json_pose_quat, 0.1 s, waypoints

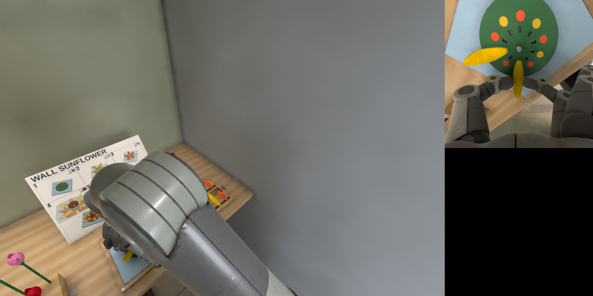R 383 436 47, -10 1 -100, -30 -95 2, 16, tips 0 -22 158, 30 121 160, 0 17 161, -30 123 158. Base. Camera 27 146 751, 80 -10 -60, -13 -99 0
{"arm": {"position": [0.383, 0.436, 0.047], "rotation": [0.002, 0.987, -0.150, -0.048], "gripper": 0.016, "thumb": [0.000, -0.022, 0.158], "index": [0.030, 0.121, 0.160], "middle": [0.000, 0.017, 0.161], "ring": [-0.030, 0.123, 0.158]}, "base": [0.000, 0.000, 0.000]}

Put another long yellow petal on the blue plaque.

{"arm": {"position": [0.383, 0.437, 0.043], "gripper": 0.011, "thumb": [0.000, -0.020, 0.157], "index": [0.030, 0.123, 0.158], "middle": [0.000, 0.015, 0.160]}}
